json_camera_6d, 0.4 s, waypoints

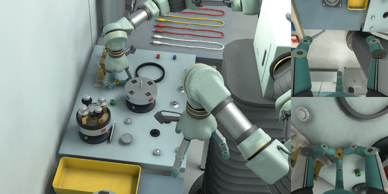R -110 -54 1849, -1 71 70, 30 67 -68, 21, tips 0 -20 132, 16 9 132, -16 9 132. L 121 139 1201, -1 72 70, -40 -64 65, 142, tips 0 82 147, 71 -41 147, -71 -41 147. Base. Camera 1266, 2 -71 -70
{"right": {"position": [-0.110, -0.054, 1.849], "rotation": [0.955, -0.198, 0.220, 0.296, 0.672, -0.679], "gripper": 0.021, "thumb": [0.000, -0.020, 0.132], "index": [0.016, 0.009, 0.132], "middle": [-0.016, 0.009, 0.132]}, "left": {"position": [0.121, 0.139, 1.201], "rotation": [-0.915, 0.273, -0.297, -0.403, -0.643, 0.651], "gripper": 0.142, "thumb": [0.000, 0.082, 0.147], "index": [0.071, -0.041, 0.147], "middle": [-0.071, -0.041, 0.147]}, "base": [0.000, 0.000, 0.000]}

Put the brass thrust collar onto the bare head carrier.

{"right": {"position": [-0.048, -0.095, 1.722], "rotation": [0.955, -0.198, 0.219, 0.295, 0.673, -0.679], "gripper": 0.006, "thumb": [0.000, -0.018, 0.131], "index": [0.011, 0.006, 0.130], "middle": [-0.012, 0.007, 0.130]}, "left": {"position": [0.121, 0.139, 1.201], "rotation": [-0.915, 0.273, -0.297, -0.403, -0.643, 0.651], "gripper": 0.142, "thumb": [0.000, 0.082, 0.147], "index": [0.071, -0.041, 0.147], "middle": [-0.071, -0.041, 0.147]}, "base": [0.000, 0.000, 0.000]}
